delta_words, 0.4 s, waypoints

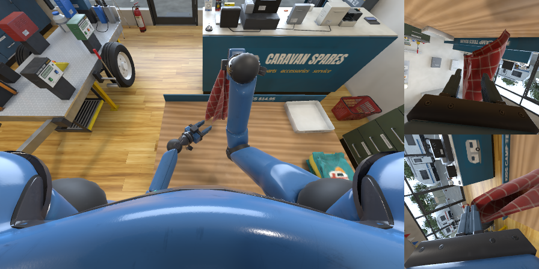R 114 350 520, 0 50 86, 0 86 -50, 2. L 22 656 407, 70 22 68, -70 5 71, 46. Base. Head 0 62. Camera 873, 0 88 47, 100 0 0

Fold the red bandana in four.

R right 0 close 2 L right 25 tipnear 2 B500500500
